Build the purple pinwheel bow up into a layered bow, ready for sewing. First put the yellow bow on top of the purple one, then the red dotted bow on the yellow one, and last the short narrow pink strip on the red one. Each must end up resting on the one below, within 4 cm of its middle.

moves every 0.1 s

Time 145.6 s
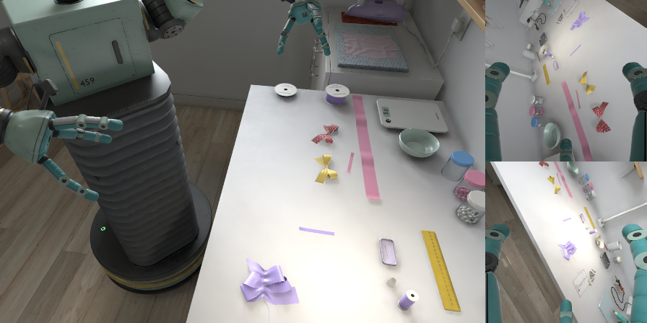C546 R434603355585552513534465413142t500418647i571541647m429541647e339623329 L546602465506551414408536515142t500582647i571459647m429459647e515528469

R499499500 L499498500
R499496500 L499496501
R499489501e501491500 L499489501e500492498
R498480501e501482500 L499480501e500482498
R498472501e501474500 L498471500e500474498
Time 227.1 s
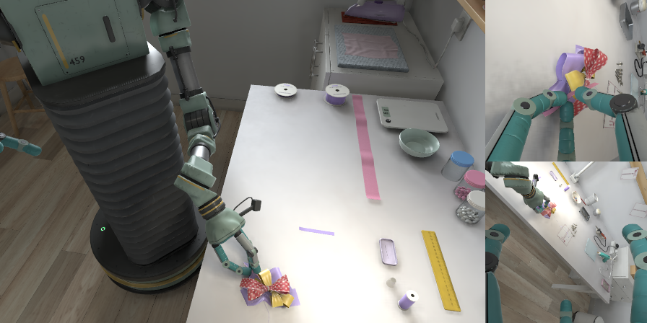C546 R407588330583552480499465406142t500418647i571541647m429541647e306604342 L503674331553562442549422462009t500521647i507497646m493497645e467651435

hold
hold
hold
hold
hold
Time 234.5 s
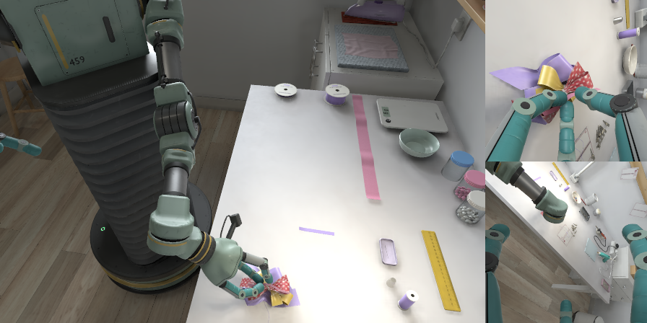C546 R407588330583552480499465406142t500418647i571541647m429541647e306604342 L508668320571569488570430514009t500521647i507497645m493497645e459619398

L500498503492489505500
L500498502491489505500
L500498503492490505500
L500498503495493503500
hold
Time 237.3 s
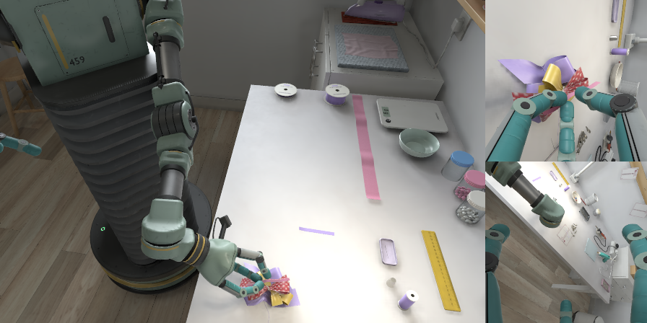C546 R407588330583552480499465406142t500418647i571541647m429541647e306604342 L507668321577563490562430534008t500521647i507497645m493497645e458619397

hold
hold
hold
hold
hold
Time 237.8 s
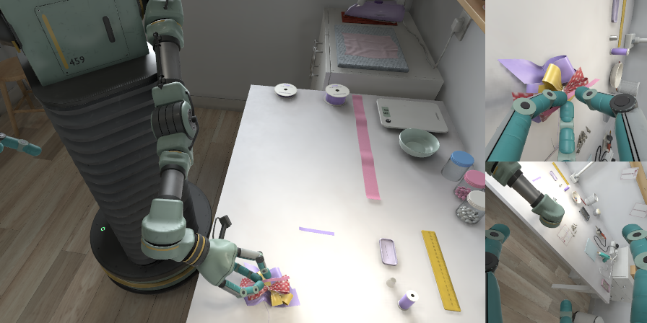C546 R407588330583552480499465406142t500418647i571541647m429541647e306604342 L507668321577563490562430534008t500521647i507497645m493497645e458619397

hold
hold
hold
hold
hold
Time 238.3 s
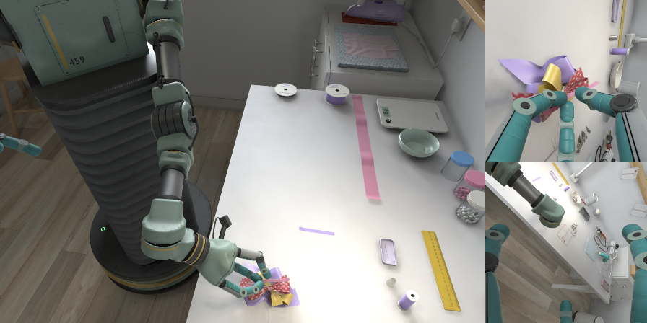C546 R407588330583552480499465406142t500418647i571541647m429541647e306604342 L507668321577563490562430534008t500521647i507497645m493497645e458619397

hold
hold
hold
L501498502500500501500
L501498501500501503500
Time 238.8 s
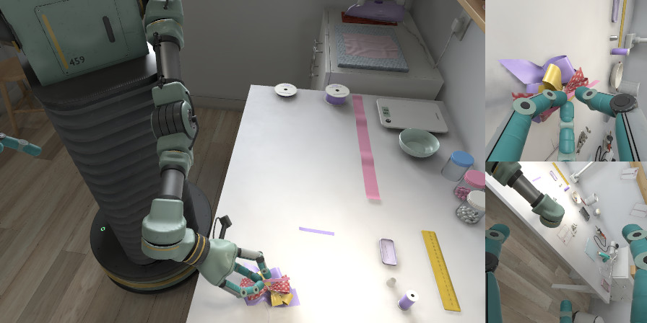C546 R407588330583552480499465406142t500418647i571541647m429541647e306604342 L507668321577563490563430534008t500521647i507497645m493497645e458619397

L501498500501501505500
L501498499501501506500
L500498499501501506500
L500499499500501506500
L500499501500501504500
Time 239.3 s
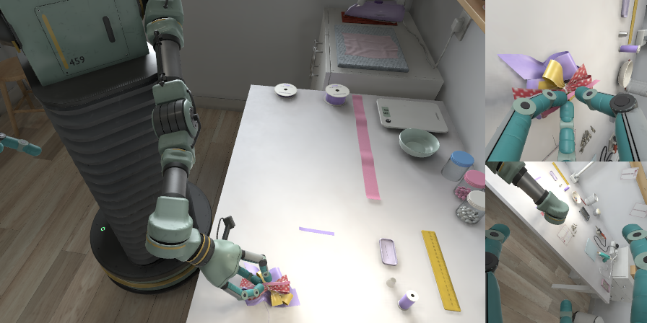C546 R407588330583552480499465406142t500418647i571541647m429541647e306604342 L507668320571570489569435533008t500521647i507497645m493497645e459617396

hold
hold
hold
L500497503t500502499i515490501m485490501
L501496503t500511499i526484500m474483500
Lt500519500i534480499m467479500
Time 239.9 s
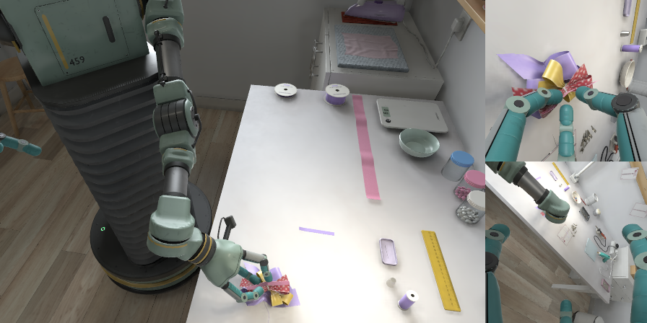C546 R407588330583552480499465406142t500418647i571541647m429541647e306604342 L508668320570571489570436532026t500524646i517490646m483490646e460617396

L502496503t500521500i524486500m476486500
L501496503i512493500m488493500
L501495503t500507500i503498501m497499501
L501495503i500500501
L501495504
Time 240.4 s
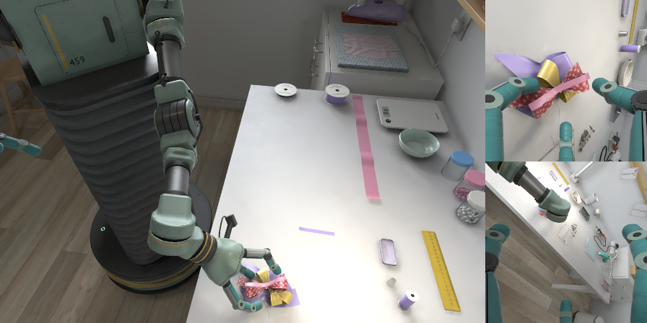C546 R407588330583552480499465406142t500418647i571541647m429541647e306604342 L508667320570570489570436532075t500545647i539477646m461477646e460618397

L500491504
L499484503
L494472503501502499500
L488463505503505499500
L480459506506509497500e503505504
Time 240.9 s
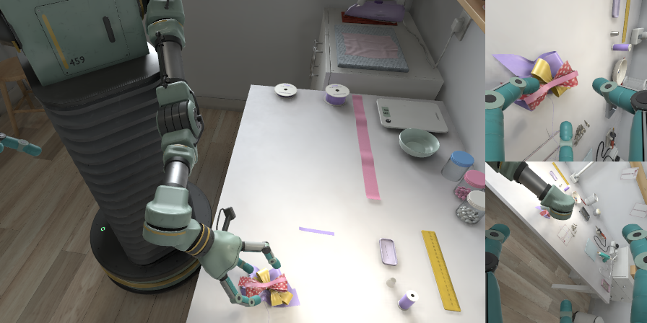C546 R407588330583552480499465406142t500418647i571541647m429541647e306604342 L507659321570570488570435530074t500545647i539477647m461478647e461620398

L475460507509513496500
L471465507511515494500
L468469508512516494500
L467473507511515494500
L468475507510513495500
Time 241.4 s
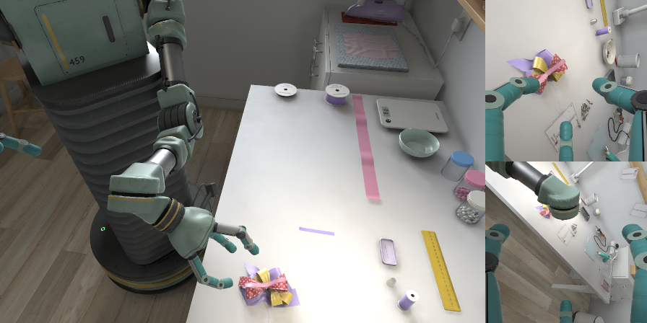C546 R407588330583552480499465406142t500418647i571541647m429541647e306604342 L494645323572567483568427504074t500545647i539477647m461478647e461623400

L473481506508510496500
L480486505505507498500e496498498
L489492504e499498498
L496495503
hold
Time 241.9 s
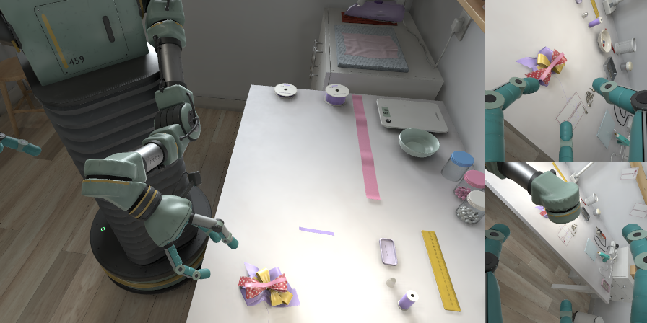C546 R406588330583552480499465406142t500418647i571541647m429541647e306604342 L486639324573566480566425492074t500545647i539477647m461478647e459623400

hold
hold
hold
hold
hold
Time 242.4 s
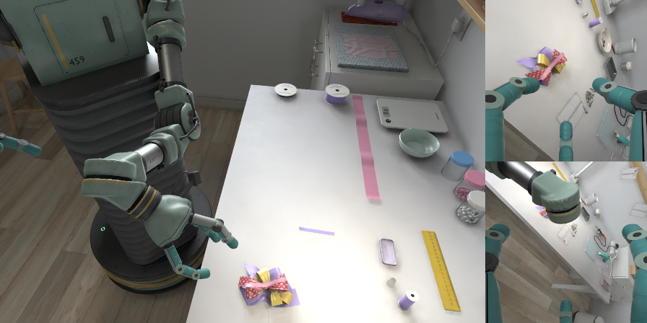C546 R406588330583552480499465406142t500418647i571541647m429541647e306604342 L486639324573566481566425492074t500545647i539477647m461478647e459623400

hold
hold
hold
hold
hold
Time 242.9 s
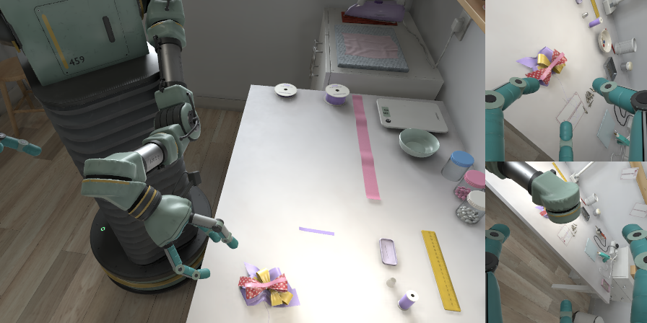C546 R406588330583552480499465406142t500418647i571541647m429541647e306604342 L486639324573566481566425492074t500545647i539477647m461478647e459623400

done
